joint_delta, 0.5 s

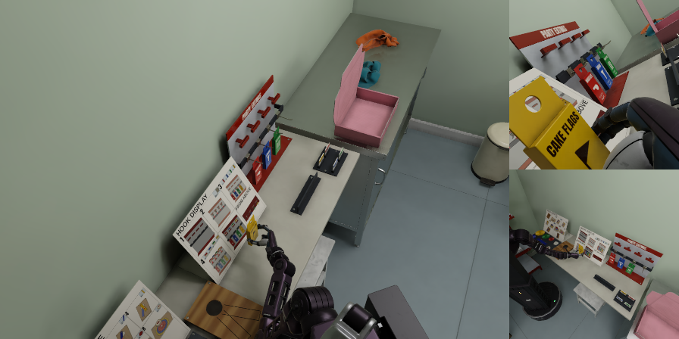R joints 27 1 116 117 37 -48 21, 114 -606 138, 69 -69 -23, -71 -70 0, 50, tips 13 9 105, 20 72 106, 6 72 105, -8 34 48, -18 35 43. Torso joints 782. Base. Camera 298 274 1527, -15 -64 -75, -95 30 -6

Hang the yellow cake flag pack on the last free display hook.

R500499500502501499500486t501516499i499492500m500492499r500500500l500500500 B390393500
